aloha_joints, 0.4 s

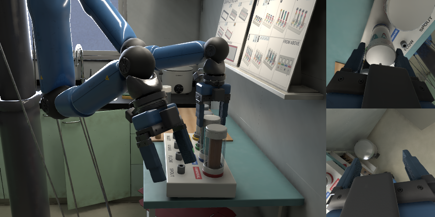R joints 42 -5 127 -1 -94 1, 377 -486 202, 34 -32 -88, -68 -73 0, 94. L joints -40 41 61 0 -102 -38, 528 -158 184, 0 0 -100, -98 -21 0, 66. Torso joints 824. Base. Camera 310 -1028 486, 7 96 -28, 100 -7 2
[-0.694, 0.709, 1.072, 0.003, -1.779, -0.667, 0.71, 0.734, -0.085, 2.208, -0.009, -1.633, 0.010, 1.00, 0.824, 0.000, 0.000, 0.000]

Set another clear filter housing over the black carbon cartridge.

[-0.696, 0.718, 1.127, 0.001, -1.840, -0.669, 0.71, 0.734, -0.085, 2.208, -0.009, -1.633, 0.010, 1.00, 0.824, 0.000, 0.000, 0.000]
